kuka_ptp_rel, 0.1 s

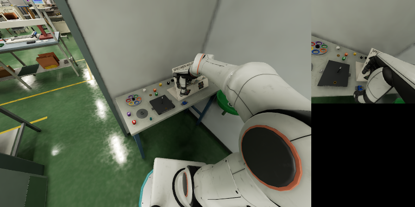R joints 0 -6 116 3 39 -29, 593 49 240, 1 1 -100, 98 19 1, 45, tips 22 19 177, 22 109 178, 9 62 105, -14 57 94, -30 56 85. Torso joints 518. Base. Head 6 48. Camera 19 164 722, 66 7 -75, 10 -100 0

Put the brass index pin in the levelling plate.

PTP_REL {A1 1.56, A2 2.53, A3 -0.29, A4 5.03, A5 -1.48, A6 -6.29}
GRIP(31.4)
SET_thumb({thumb_x 0.0, thumb_y 3.1, thumb_z 0.0})
SET_index({index_x 0.0, index_y -1.0, index_z 0.0})
